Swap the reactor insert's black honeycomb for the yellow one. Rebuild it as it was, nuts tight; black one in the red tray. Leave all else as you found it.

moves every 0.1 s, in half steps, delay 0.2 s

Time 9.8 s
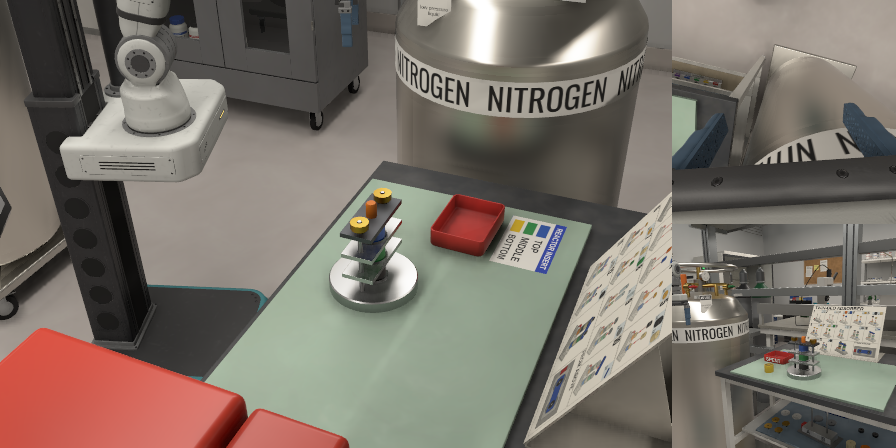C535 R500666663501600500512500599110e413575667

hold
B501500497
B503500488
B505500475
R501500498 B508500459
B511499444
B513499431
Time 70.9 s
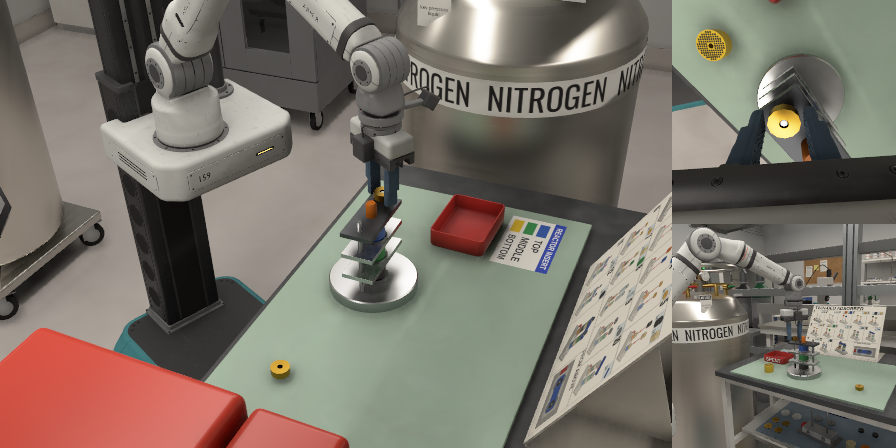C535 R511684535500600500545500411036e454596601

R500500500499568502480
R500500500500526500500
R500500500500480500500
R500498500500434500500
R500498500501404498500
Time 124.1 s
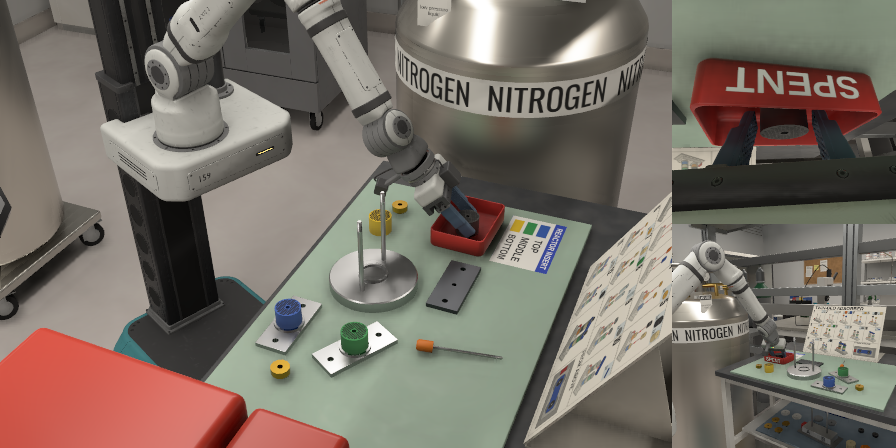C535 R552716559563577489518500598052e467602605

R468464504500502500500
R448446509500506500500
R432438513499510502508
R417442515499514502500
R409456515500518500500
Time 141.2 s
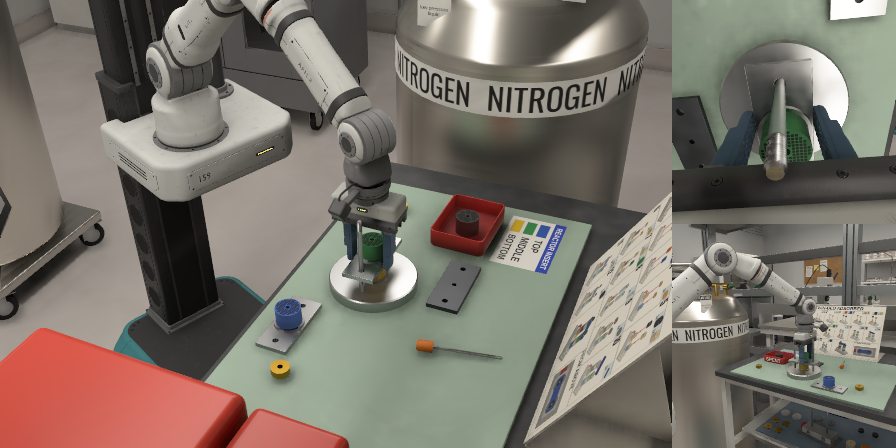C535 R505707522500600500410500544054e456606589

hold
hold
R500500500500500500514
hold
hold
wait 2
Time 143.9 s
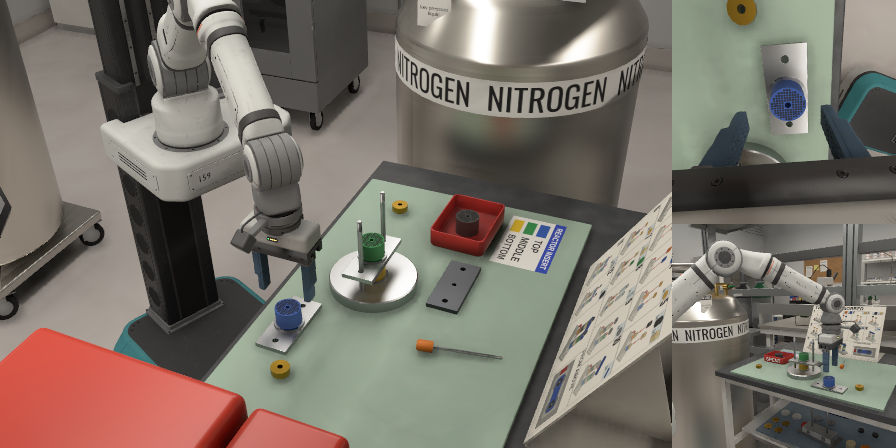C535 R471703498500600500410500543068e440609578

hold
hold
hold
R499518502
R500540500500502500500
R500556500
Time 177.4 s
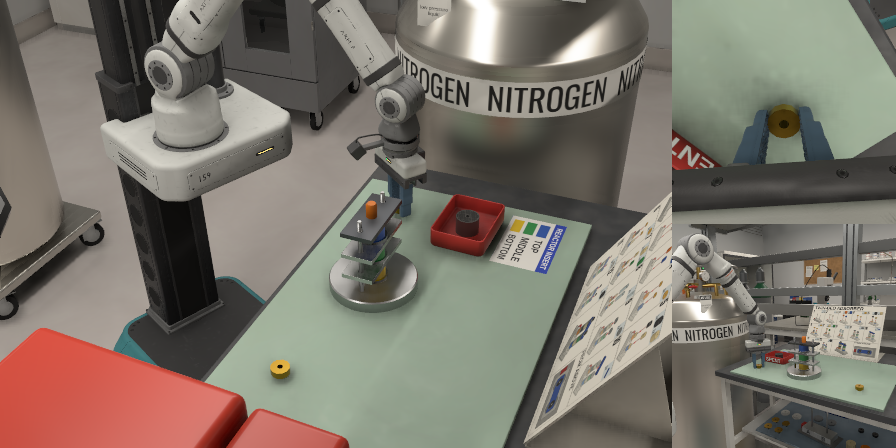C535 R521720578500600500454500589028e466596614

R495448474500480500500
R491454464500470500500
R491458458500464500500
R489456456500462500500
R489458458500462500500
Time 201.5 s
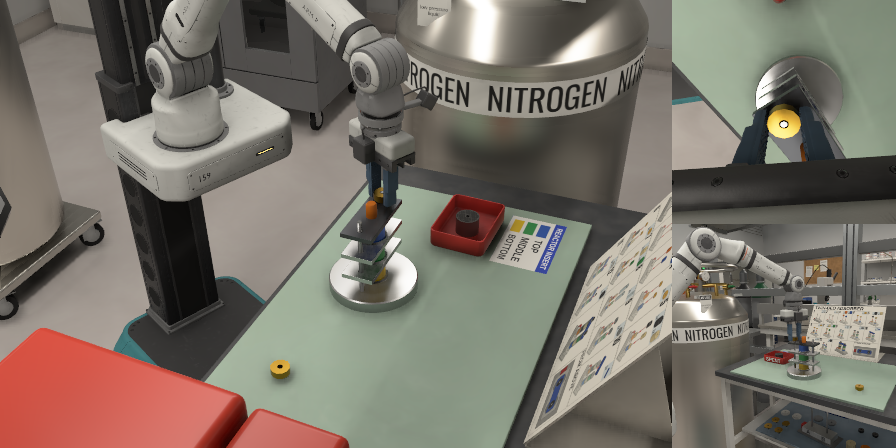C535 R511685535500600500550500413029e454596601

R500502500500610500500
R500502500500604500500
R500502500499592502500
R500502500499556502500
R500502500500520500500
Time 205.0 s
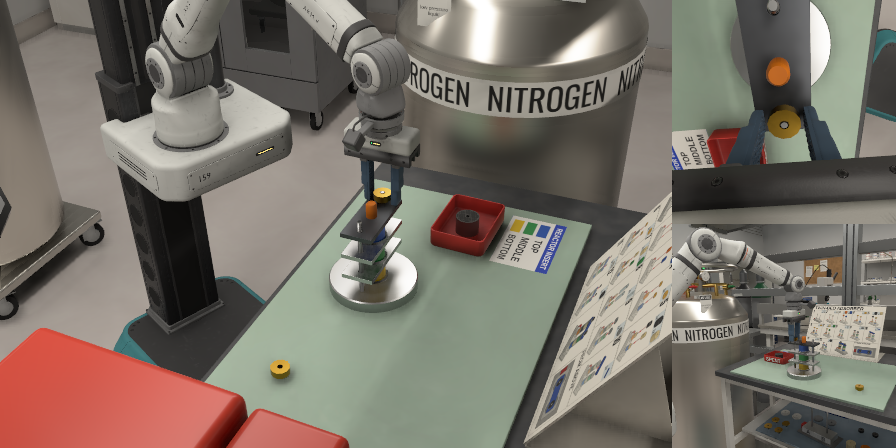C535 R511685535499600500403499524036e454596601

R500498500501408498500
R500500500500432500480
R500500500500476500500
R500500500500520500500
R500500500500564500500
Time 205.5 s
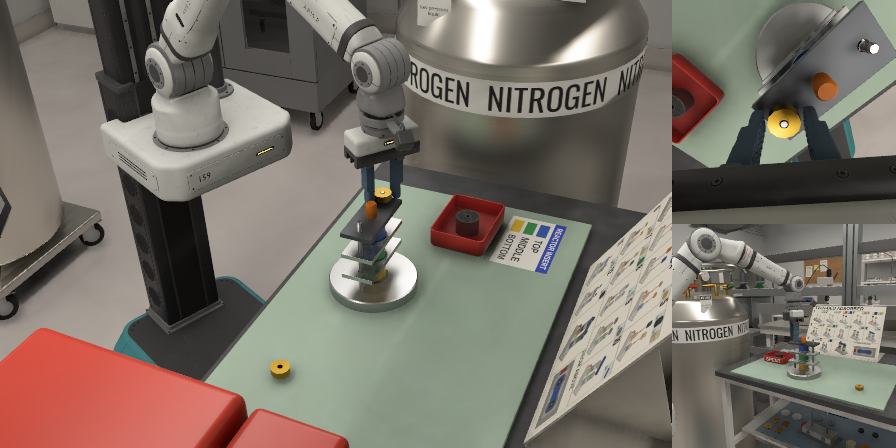C535 R511685535499600500410499456032e454596601

R500500500500596500500
R500500500500608500500
R500500500499610502500
R500500500499610502500
R500500500499610502500
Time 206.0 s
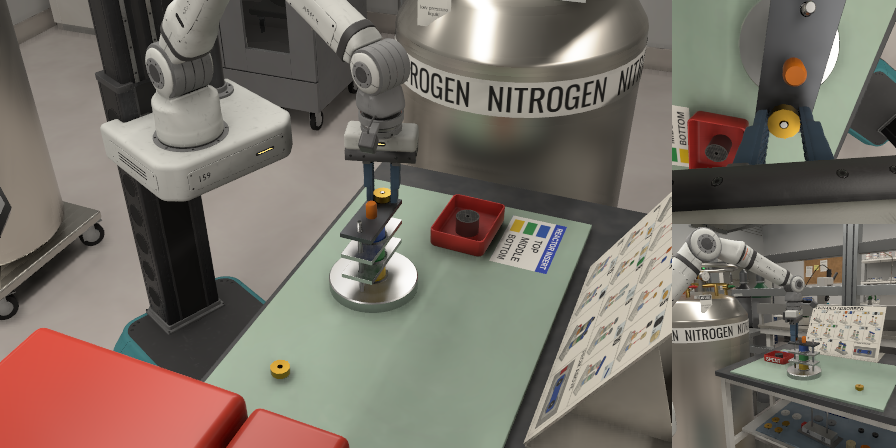C535 R511685535500600500404500527028e454596601

R500500500499612502500
R500500500499612502500
R500500500499610502500
R500500500499610502500
R500500500500610500500
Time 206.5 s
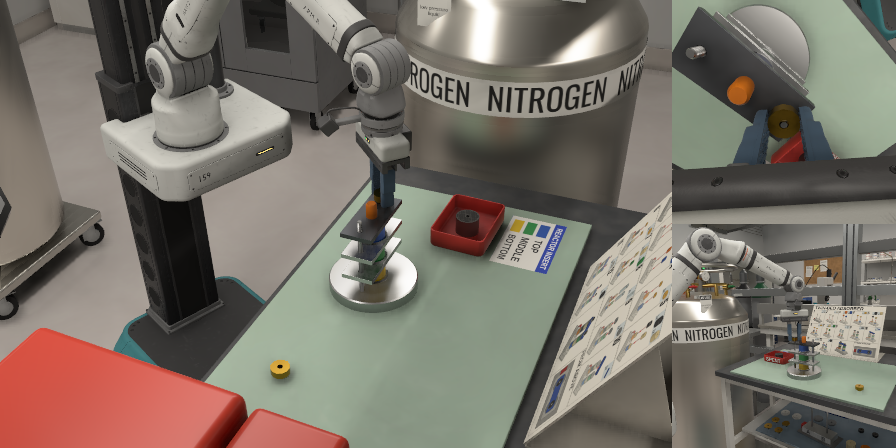C535 R511685535500600500485500599028e454596601

R500500500500610500500
R500500500499610502500
R500500500499610502500
R499500502498612501500
R499500502498612501500
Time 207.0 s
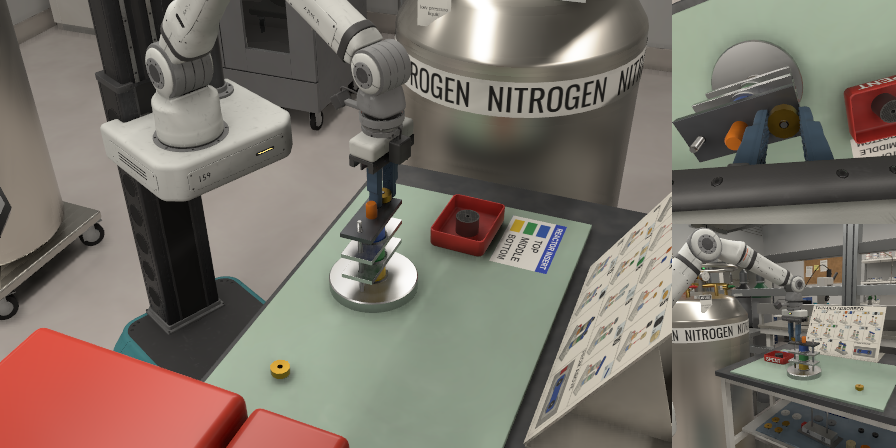C535 R511685535499600500570500572027e454596601

R499500502499610502500
R499500502499610502500
R499500502499606502500
R500500500499594502500
R498500499499560502500
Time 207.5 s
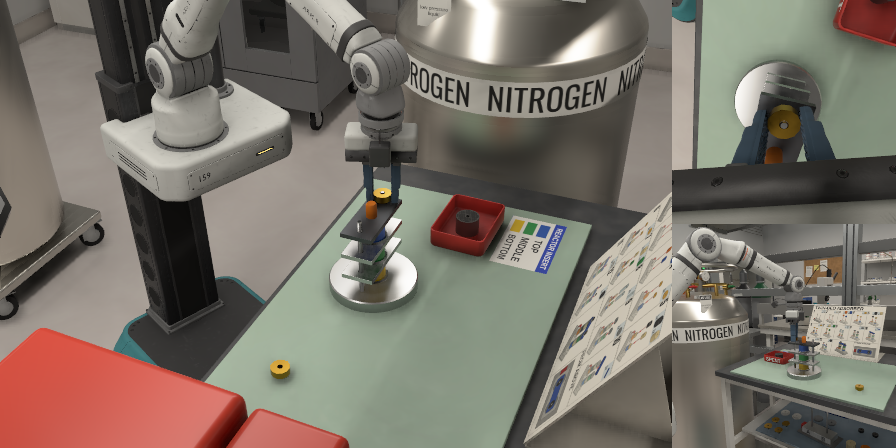C535 R511685535500600500598500479030e454596601

hold
hold
hold
R500500500500522500500
R500500500500542500500
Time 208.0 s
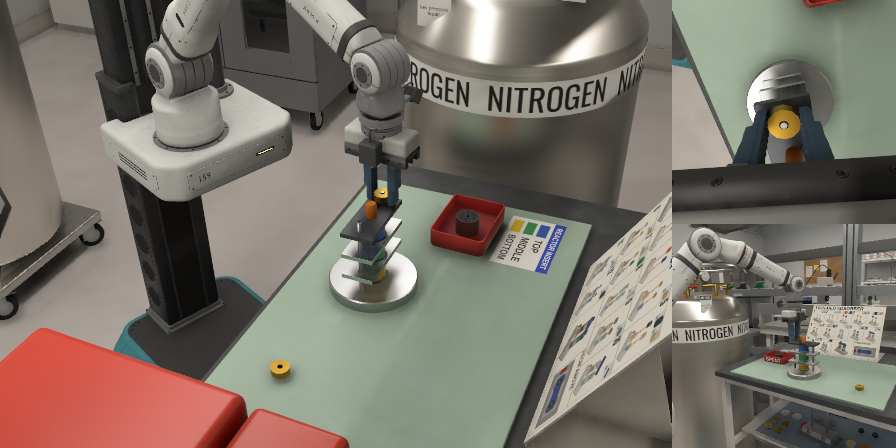C535 R511685535500600500584500446028e454596601

R500500500500530500500
R500500500500512500500
hold
hold
R500500500500504500513
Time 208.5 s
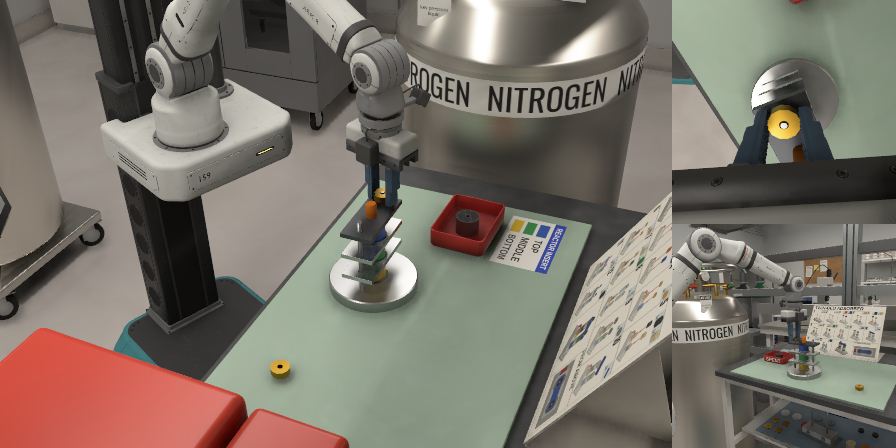C535 R511685535500600500573500432027e454596601

hold
hold
hold
R500496500
R500474500
R498454499500498500500
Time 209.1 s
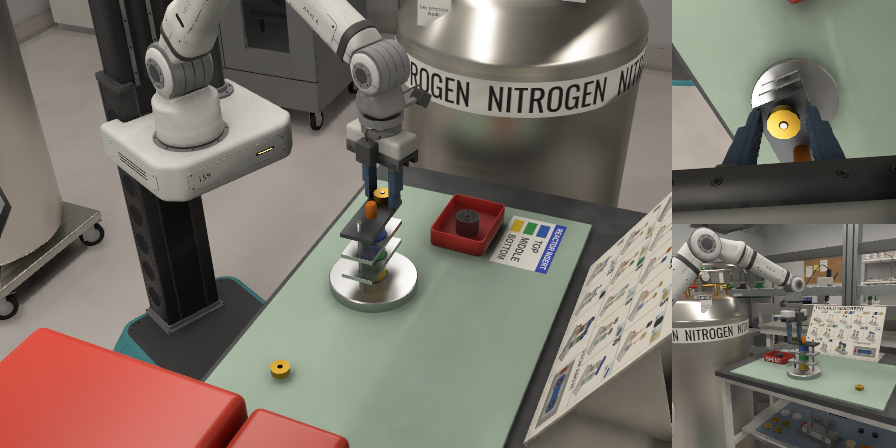C535 R511685535500600500572500430040e454596601

R491450487500486500500
R481460472500472500500
R469484452500466500500
R460504441500462500500
R458514435500462500500
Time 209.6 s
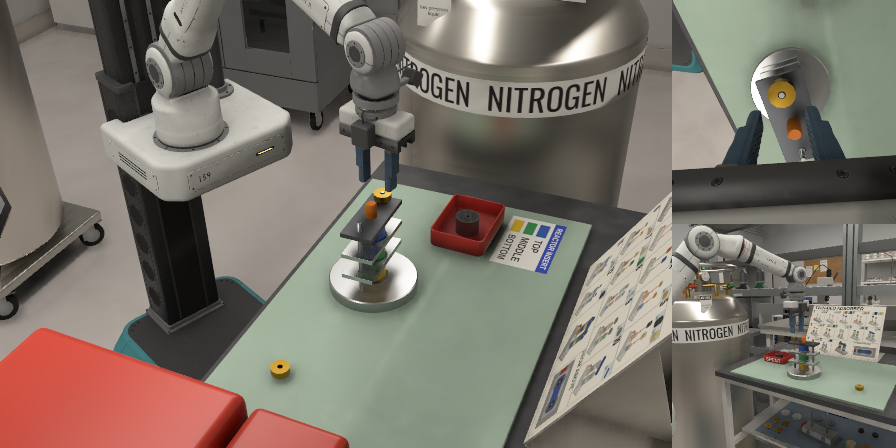C535 R508675531500600500581500441040e452595601

R458514435500462500500
R458514435500462500500
R455516436500462500500
R457516436500462500500
R459518437500462500500
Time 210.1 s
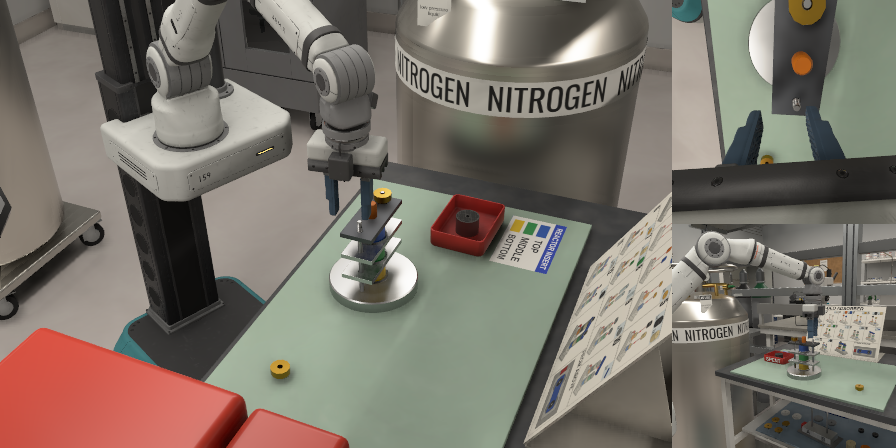C535 R495679511500600500597500477040e448602589

R459522437500462500500
R461526439498462499500
R462530442498462499500
R463536444500462500500
R465542447500462500500
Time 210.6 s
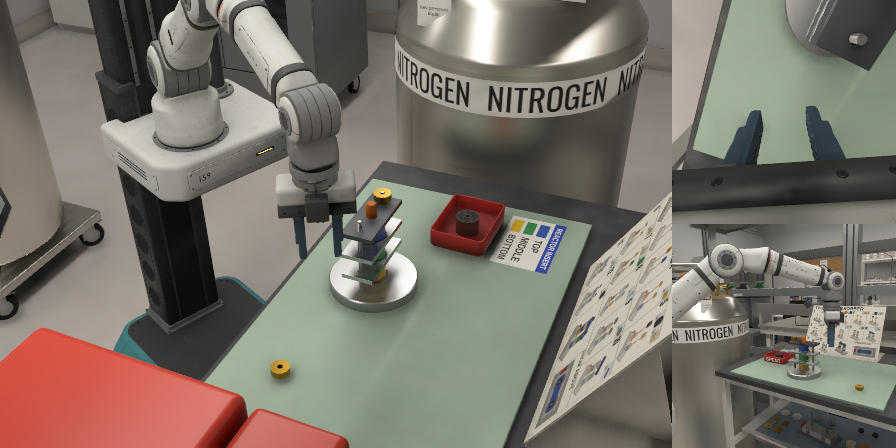C535 R484685495500600500599500513040e445612578

R466546449500462500500
R468548452498462499500
R468554452498464499500
R469554454500464500500
R472550457500466500500
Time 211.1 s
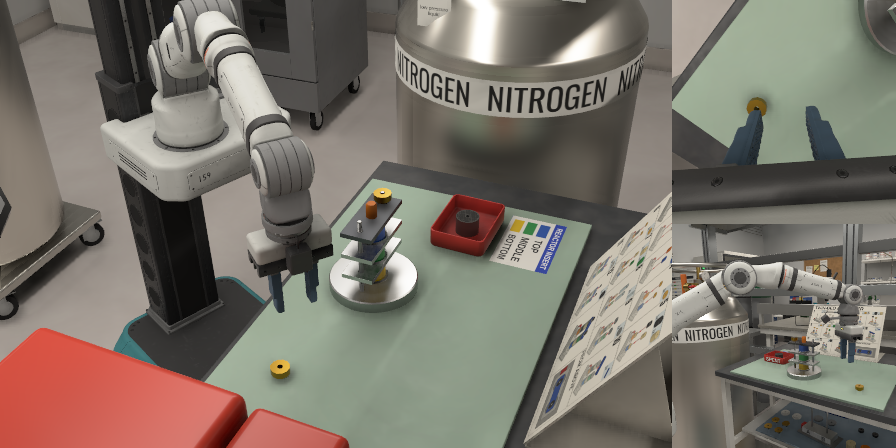C535 R475697482500600500590500544040e443623569

R478538465498472499500
R484526477498480499500
R491514489500490500500
R497504495
hold
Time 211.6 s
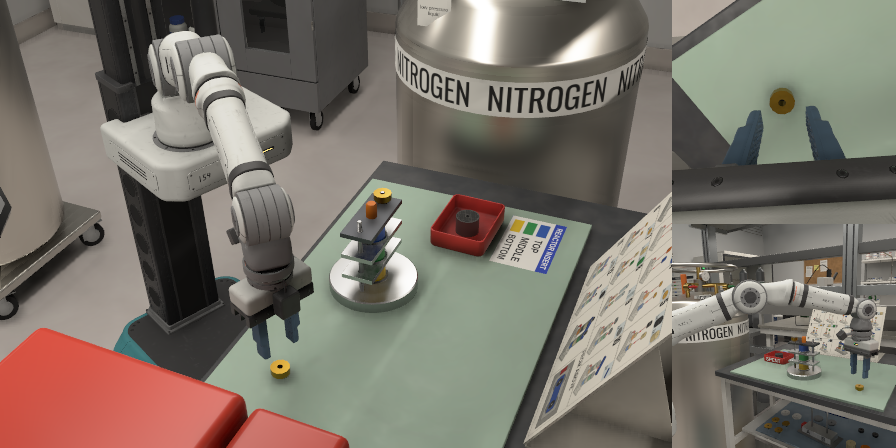C535 R469707473500600500576500565040e441636561

hold
hold
hold
R500516500
R500532500
R500546500
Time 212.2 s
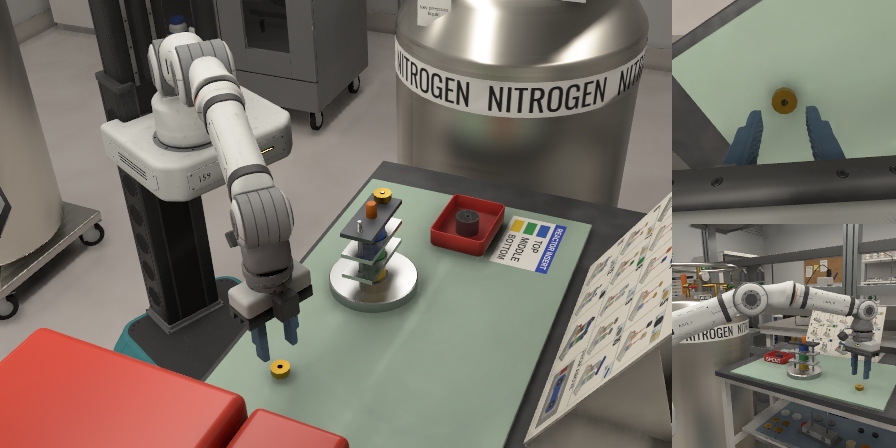C535 R469709473500600500576500565040e441638560

R500546500
R499538502
R500526500
R500512500
R500504500
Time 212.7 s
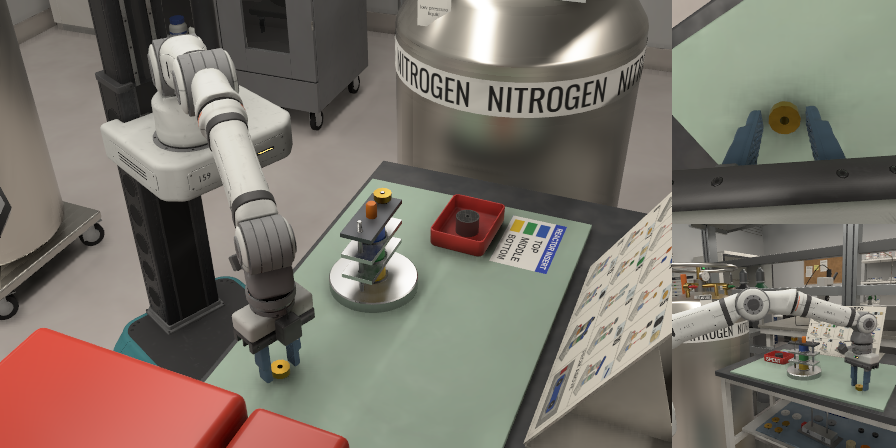C535 R469719473500600500576500565040e441641559

hold
R499500502500500500476
hold
hold
hold
hold
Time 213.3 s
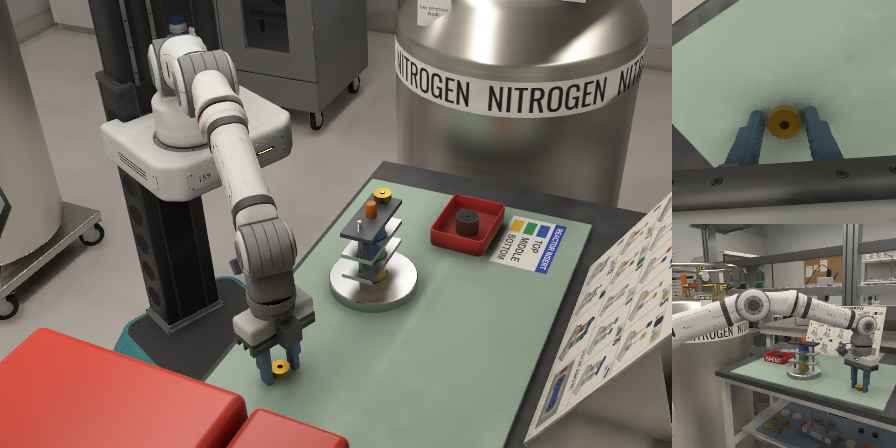C535 R469720473500600500576500565033e441642559

hold
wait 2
R501476502500496500500
R505452505500490500500
R511442513498478499500
R515446521500470500500
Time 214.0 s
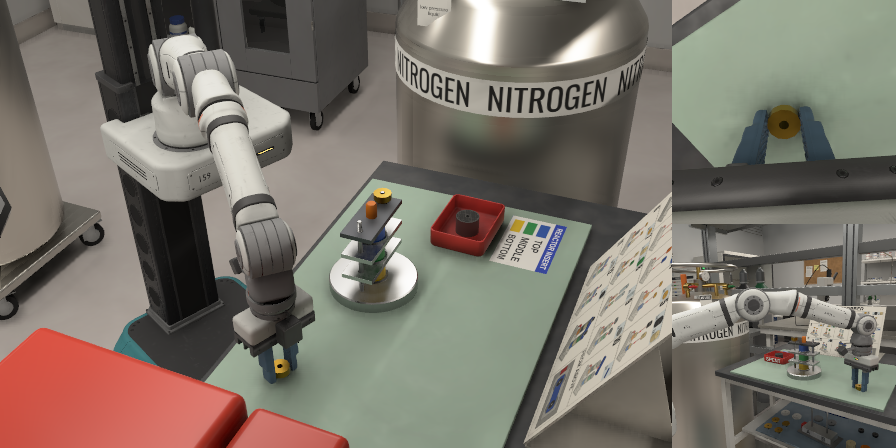C535 R469719473500600500575500566029e441641559

R516446523500466500500
R518448526500464500500
R518450526500462500500
R518450524502462501500
R518452526502464501500
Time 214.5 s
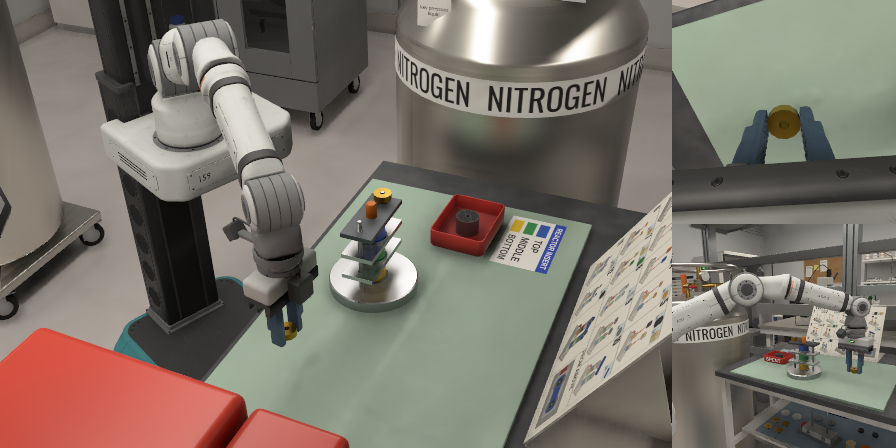C535 R473704478500600499555501584029e443630565

R520454526501464498500
R523458529501464498500
R523462531500464500500
R525464532500462500500
R525466536500462500500
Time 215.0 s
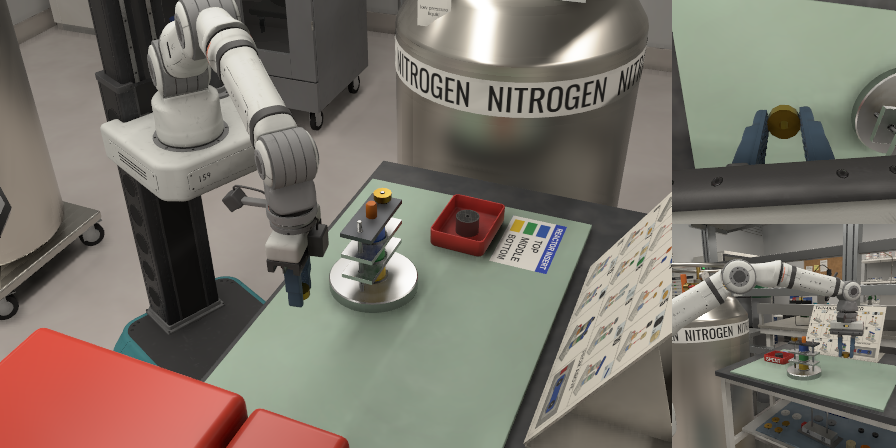C535 R480691486500600500519500598029e445619572

R527472536500464500500
R527476536500464500500
R529478539500464500500
R530480541500464500500
R532484544500464500500
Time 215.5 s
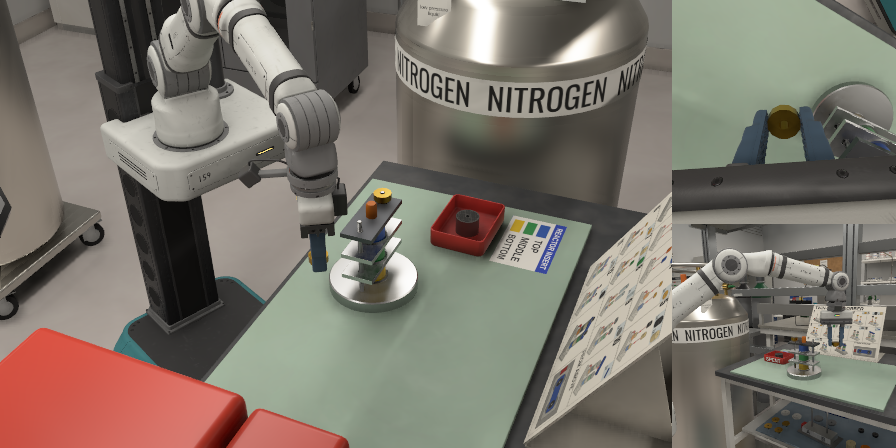C535 R487683496500600500484500599029e447611579

R533488546502464501500
R533488546502462499500
R533488544501462498500
R533488544500466500500
R532490542500468500500
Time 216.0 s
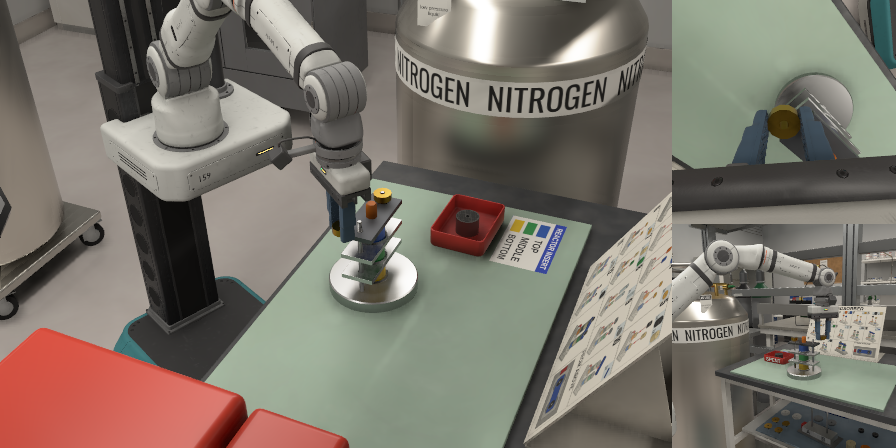C535 R495680506500600500454500589029e449606585

R524492534500474500500
R515494523500482500500
R507496512500490500500
hold
R500498500
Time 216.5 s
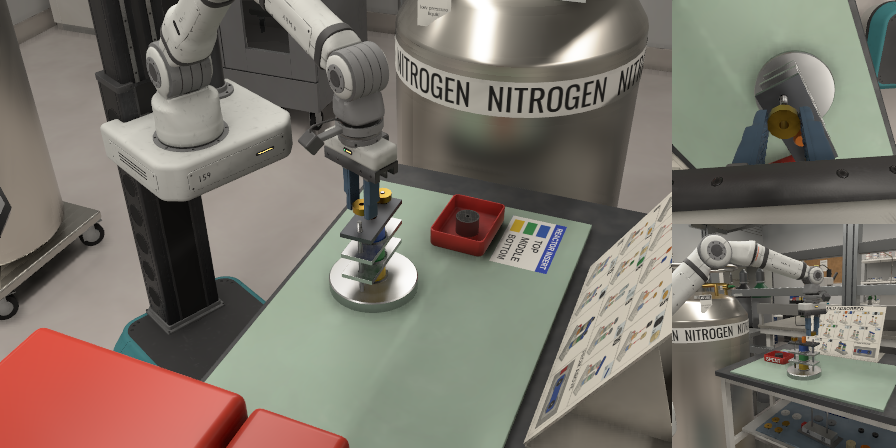C535 R503677516500600500432500573029e452601592

hold
R499500498
R492502492
R485506488
R488510491
R497512497
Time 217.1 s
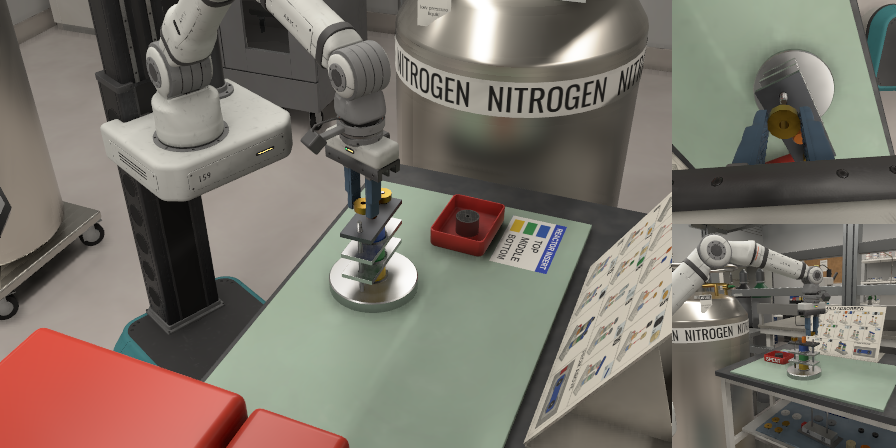C535 R502678515500600500431500572029e451602591

R500514500
R500516500
R500510500
hold
hold
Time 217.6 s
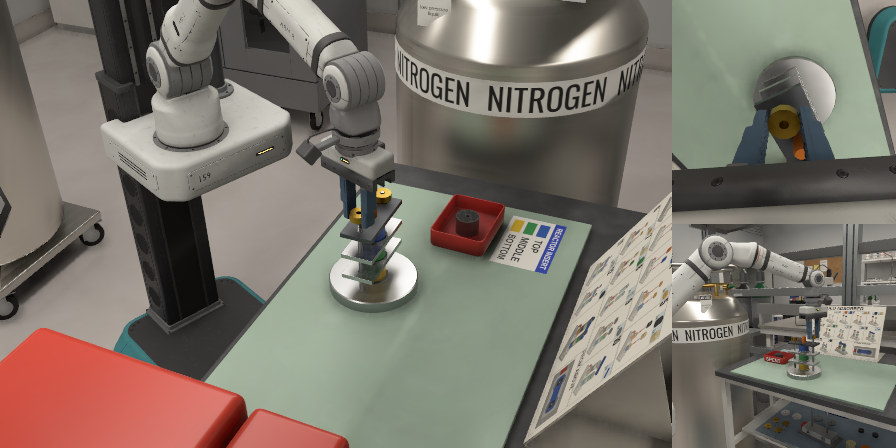C535 R501681514500600500431500573029e451603590

hold
R500504500
R500510500
R500512500
R498510499500502500500
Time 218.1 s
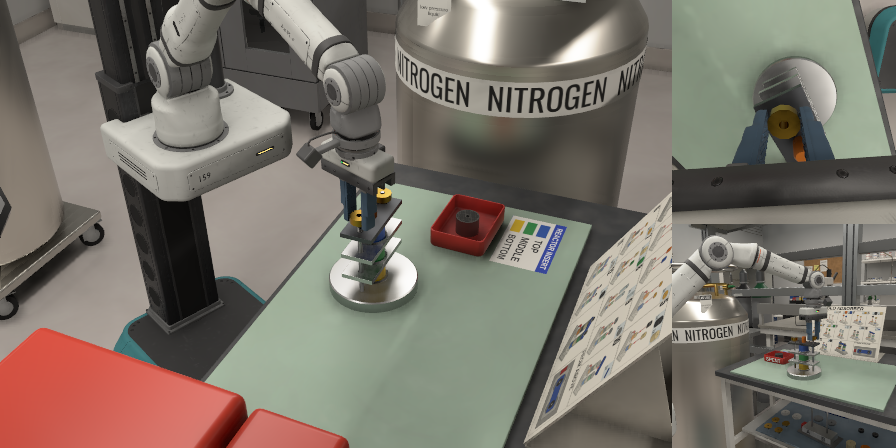C535 R501683514500600500431500573029e451603590

R498504499500516500500
R500500500500534500500
R500500500500562500500
R500500500498588499500
R500500500500600500500
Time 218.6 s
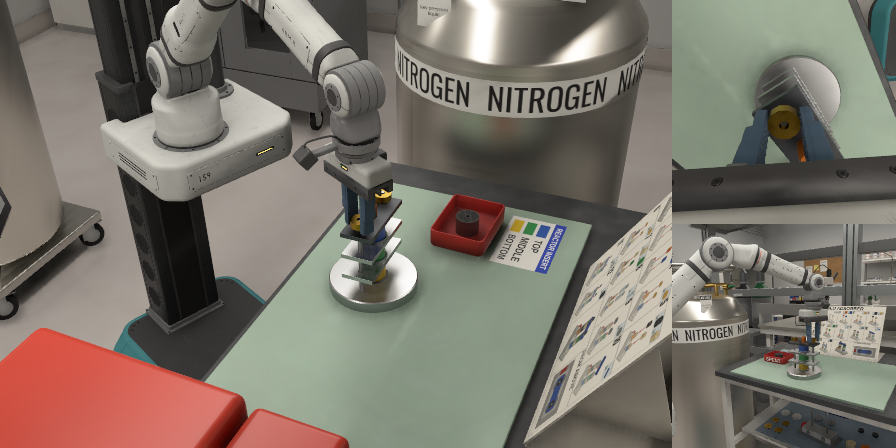C535 R501684514500600500446500584029e452603589

R500500500500600500500
R500500500499600502500
R501500498499602502500
R501500498498602499500
R501500498498602499500
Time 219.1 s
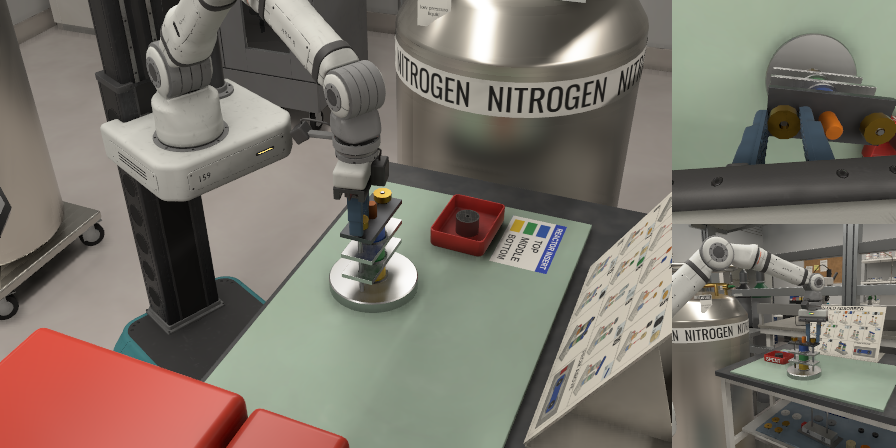C535 R501684515499600500543500590028e452603589

R501500498500602500500
R501500498499602502500
R501500498498602501500
R501500498498600499500
R500500500498600499500
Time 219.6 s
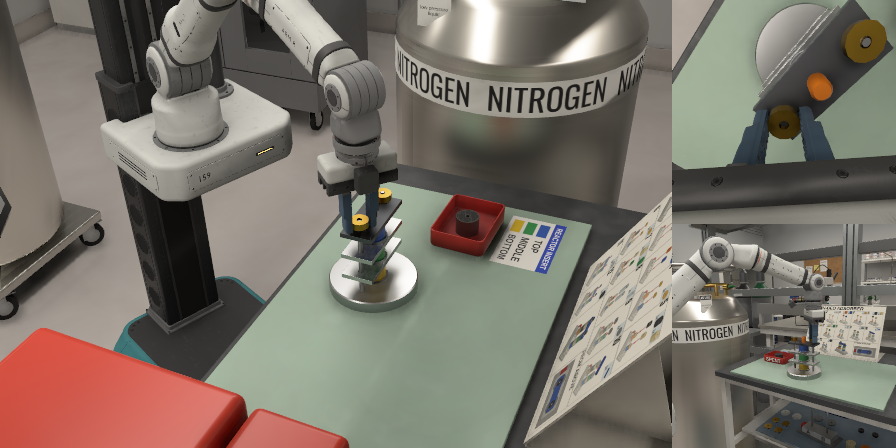C535 R501684515500600500599500517028e452603589

R500500500499602502500
R500500500500602500500
R500500500500602500500
R500500500499602502500
R500500500499602502500
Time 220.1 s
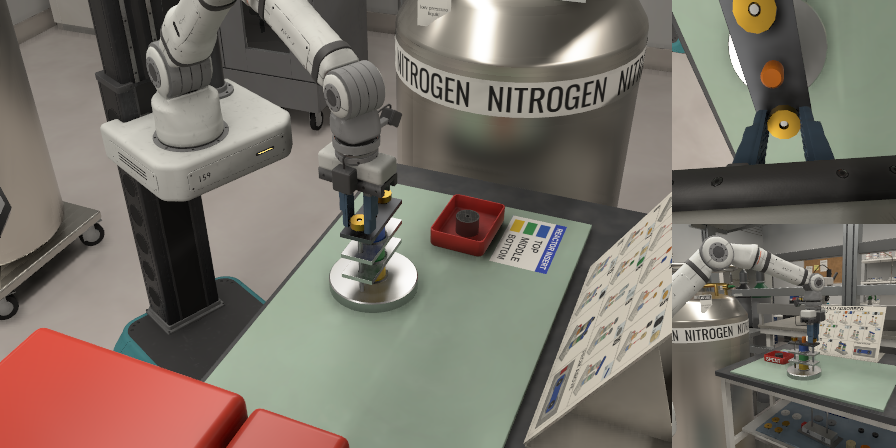C535 R501684515500600500571500430028e451603590

R500500500500600500500
R500500500500600500500
R500500500499602502500
R500500500499602502500
R500500500500598500500
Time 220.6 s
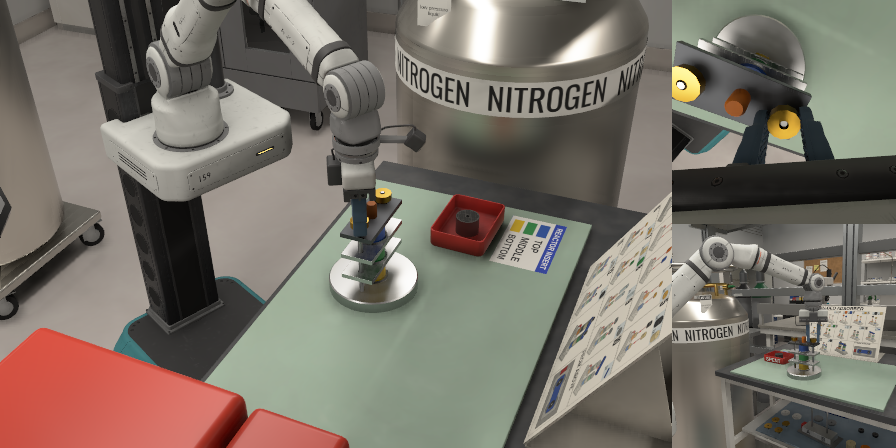C535 R501684515500600500494500400028e451603590

R500500500498590499500
R500500500500556500500
R500500500500520500500
hold
hold
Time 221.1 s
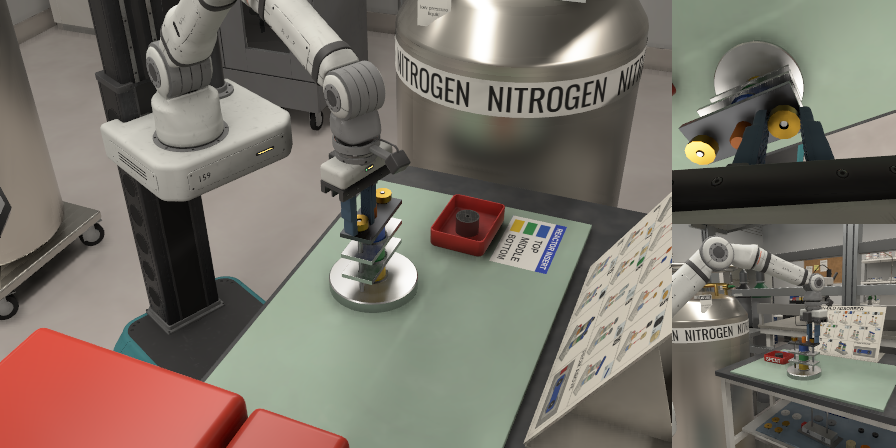C535 R501684515500600500430500429028e452603590

R500500500500472500510
R500500500500442500508
R500500500500416500500
R500500500500398500500
R500498500500390500500
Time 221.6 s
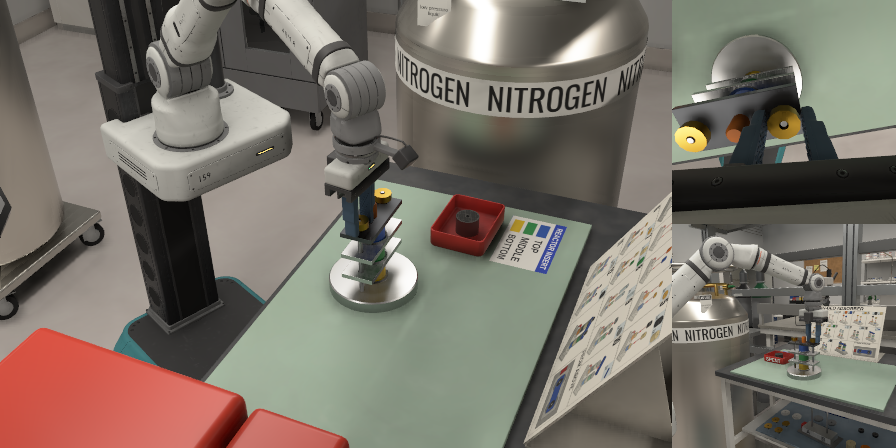C535 R501684514500600500461500408038e452603590

R500498500501390498500
R500498500501390498500
R500500500500388500500
R500500500500388500500
R499500502502390501500
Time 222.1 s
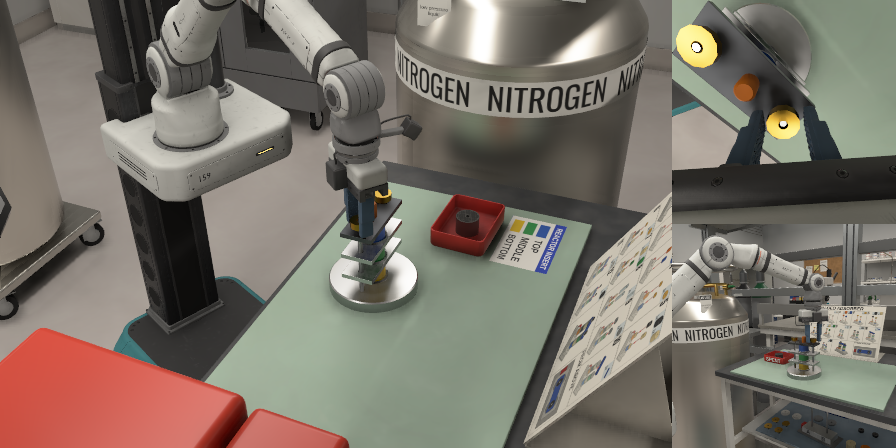C535 R501684514500600499551499414036e451603590

R499498502502390501500
R500500500500388500500
R500500500501388498500
R500498500500390500500
R500498500500390500500
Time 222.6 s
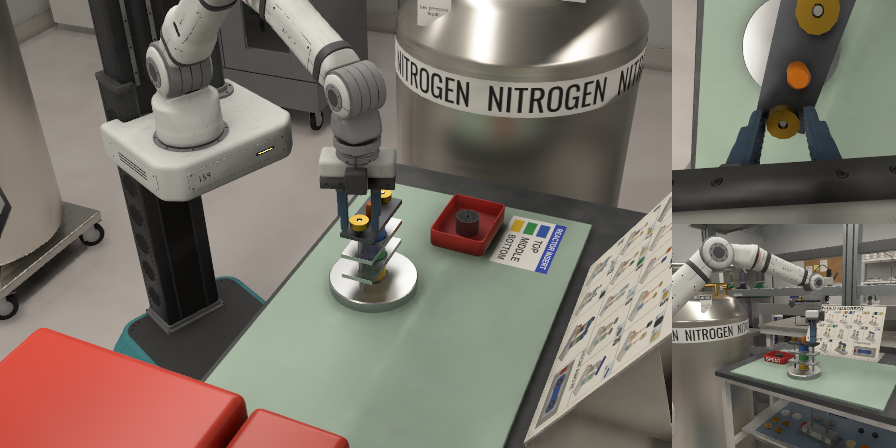C535 R501684515500600500599500511036e452603590

R500500500500388500500
R498500499500388500500
R498500499502390501500
R499498502502390501500
R500500500501388498500
